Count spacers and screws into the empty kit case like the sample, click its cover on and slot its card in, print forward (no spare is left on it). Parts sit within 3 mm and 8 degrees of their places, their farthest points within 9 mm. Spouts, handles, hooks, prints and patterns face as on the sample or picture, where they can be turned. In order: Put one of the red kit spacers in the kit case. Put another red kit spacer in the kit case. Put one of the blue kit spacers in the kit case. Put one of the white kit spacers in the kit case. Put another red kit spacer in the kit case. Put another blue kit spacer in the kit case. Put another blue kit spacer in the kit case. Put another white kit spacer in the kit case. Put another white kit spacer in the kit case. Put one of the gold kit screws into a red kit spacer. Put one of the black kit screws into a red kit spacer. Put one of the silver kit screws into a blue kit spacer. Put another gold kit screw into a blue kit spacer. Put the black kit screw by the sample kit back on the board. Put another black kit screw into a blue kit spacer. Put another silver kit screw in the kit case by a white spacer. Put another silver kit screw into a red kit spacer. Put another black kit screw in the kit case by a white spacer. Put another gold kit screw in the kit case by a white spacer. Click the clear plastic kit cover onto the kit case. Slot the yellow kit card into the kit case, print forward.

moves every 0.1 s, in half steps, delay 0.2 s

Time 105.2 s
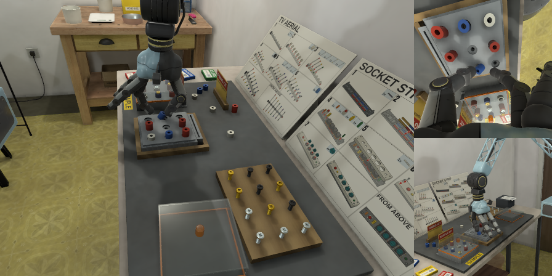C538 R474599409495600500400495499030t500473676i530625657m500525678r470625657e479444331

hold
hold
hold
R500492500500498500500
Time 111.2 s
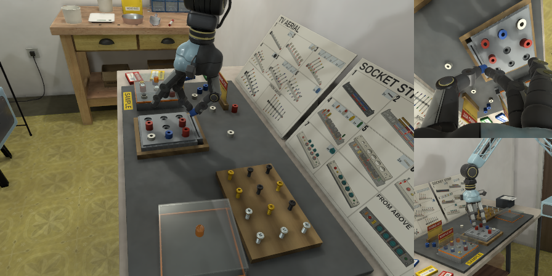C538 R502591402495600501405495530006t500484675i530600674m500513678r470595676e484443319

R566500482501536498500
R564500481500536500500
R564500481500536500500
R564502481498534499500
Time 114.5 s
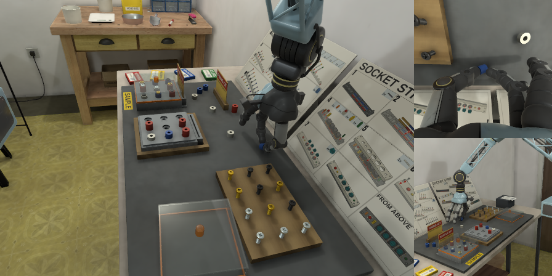C538 R550608390499600505473495596019t500478675i530604672m500520677r470605672e497460322

R498498499t500500501i500510492m500499500r500510492
Ri500507495m500498500r500506495
hold
Rr500504496
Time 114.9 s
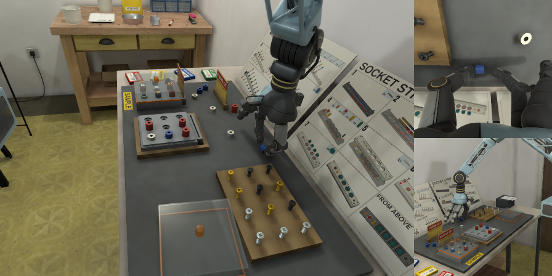C538 R550609390499600505472495596032t500471676i530621659m500526678r470622659e497460322

hold
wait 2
Rr500505496
hold
Rr500503497
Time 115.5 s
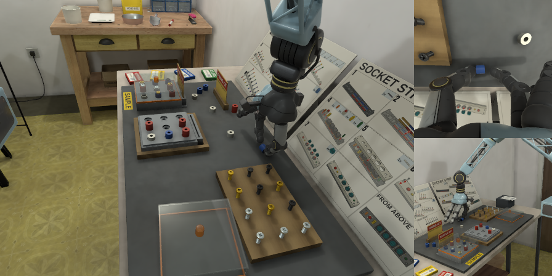C538 R549609390499600505472495596030t500472676i530624657m500525678r470622659e497460322

hold
Rr500499500
hold
hold
R501498498r500501500
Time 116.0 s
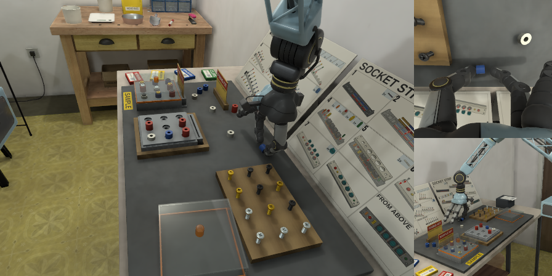C538 R549609390499600505472495596030t500472676i530624657m500525678r470624657e497460322

R500496496r500500501
R500488496r500500501
R501482498500496500500
R500484500500486500500
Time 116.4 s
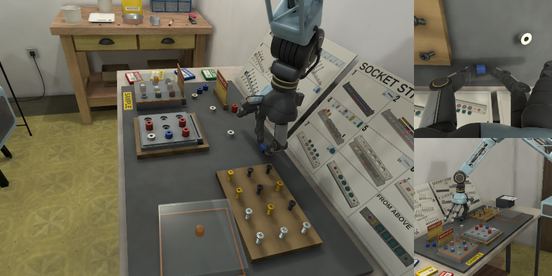C538 R550608389499600505472495596030t500472676i530624657m500525678r470625656e497459321

R500490500500474500500
R501494498500468500500
R501496498500466500500
R500496500500464500500
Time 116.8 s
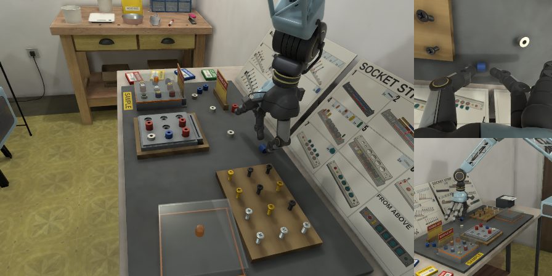C538 R550605389498600504459495591030t500472676i530624657m500525678r470623658e498459318

R499496502500464500500
R500494500500464500500
R500494500500466500500
R501496498500466500500
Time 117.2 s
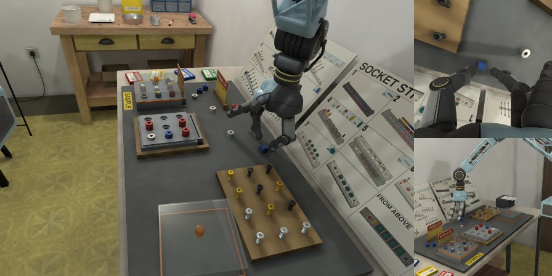C538 R550604389497600504436495577030t500472676i530624657m500525678r470623658e500460315

R500496500500464500500
R502494501500464500500
R499494502500464500500
R499496497500464500500e512512479
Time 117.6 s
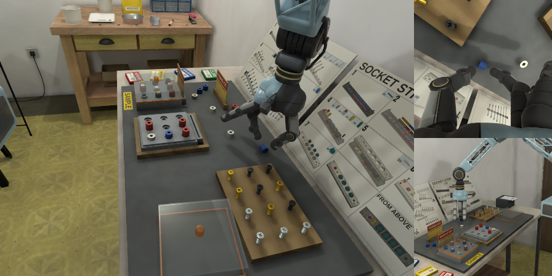C538 R550603389496600503418495557030t500472676i530624657m500525678r470623658e502462312

R500496500502466501500
R500494500500466500500
R500494500500464500500
R498494499500464500500
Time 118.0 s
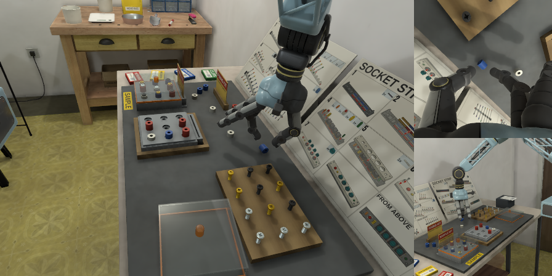C538 R550602389495600502406495532030t500472676i530624657m500525678r470623658e504464309

R501496498500466500500
R500496500500466500500
R500494500500464500500
R499496497500464500500
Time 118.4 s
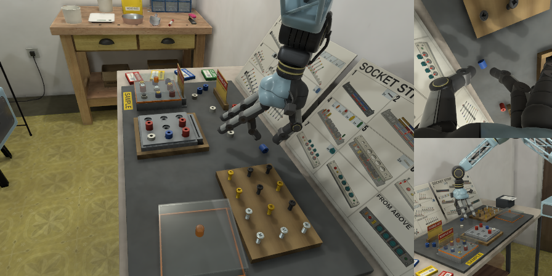C538 R550601389495600500400495506030t500472676i530624657m500525678r470623658e505466306

R498496499500468500500
R498498499500472500500
R498500499500476500500
R498502499500480500500
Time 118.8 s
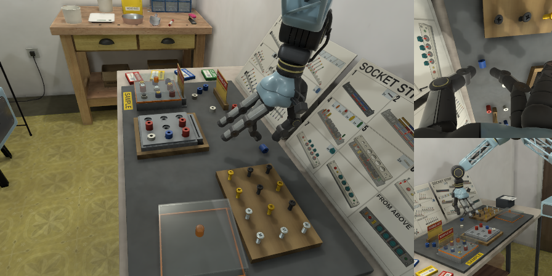C538 R549600389495600499402495480030t500472676i530624657m500525678r470623658e506467304

R500504500501484498500
R500504500500488500500
R498502499500492500500
R500502500500496500500
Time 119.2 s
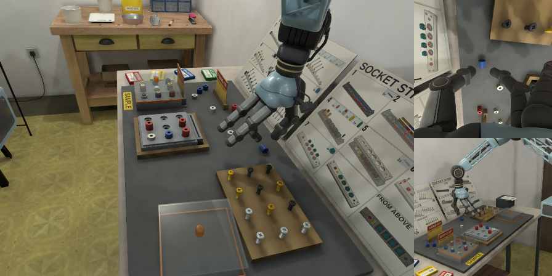C538 R549601389496600498406496465030t500472676i530624657m500525678r470623658e507468304

R500504500500498500500
hold
hold
hold
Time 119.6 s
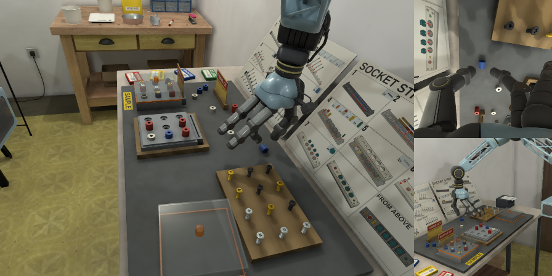C538 R549601389496600498407495462030t500472676i530624657m500525678r470623658e508469304

R498486499
R500474500
R500478500
R500494500
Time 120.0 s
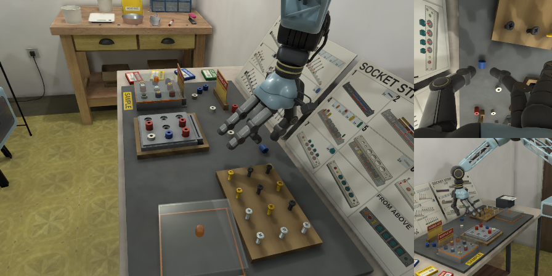C538 R549600389496600498407495463030t500472676i530624657m500525678r470623658e507467303

R500510500
R498518499
R498518499
R500512500
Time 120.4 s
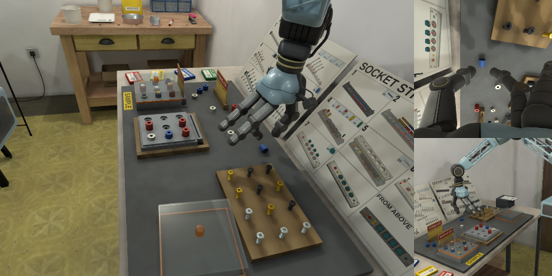C538 R549599389496600498407495463030t500472676i530624657m500525678r470623658e507468303

hold
hold
R501500498
hold
